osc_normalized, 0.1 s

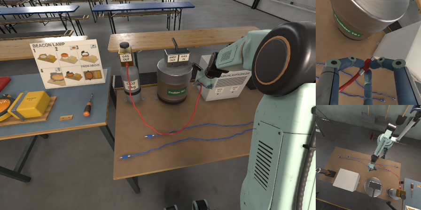R 611 -157 265, 53 -11 -84, 12 -97 20, 15, tips 0 -19 133, 10 5 132, -15 8 132. Base. Head -10 48. Camera 52 196 755, 66 -12 -74, -17 -98 0

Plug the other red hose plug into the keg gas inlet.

[-0.002, 0.090, 0.093, -0.031, -0.045, 0.095, 1.00, 0.000, 0.005, -0.006, 0.000, 0.000, 0.000, 0.000, 0.000, 0.000, 0.000, 0.000, 0.000, 0.000, 0.000]
